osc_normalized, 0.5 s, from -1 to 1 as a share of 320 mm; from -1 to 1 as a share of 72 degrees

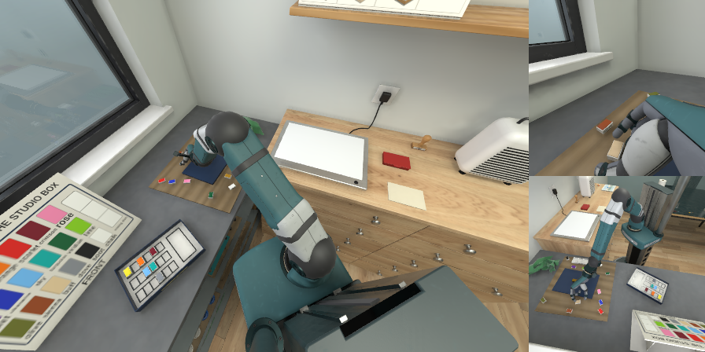R 700 302 48, 26 67 -70, 93 -36 0, 26, tips 15 19 124, 15 75 126, 6 43 74. Base. Camera 8 146 710, 54 -22 -81, -37 -93 0

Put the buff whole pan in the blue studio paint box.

[0.052, -0.021, -0.056, 0.043, -0.018, -0.036, 0.66, 0.000, 0.012, -0.002, 0.000, -0.018, -0.002, 0.000, 0.000, 0.000, 0.000, 0.000, 0.000]
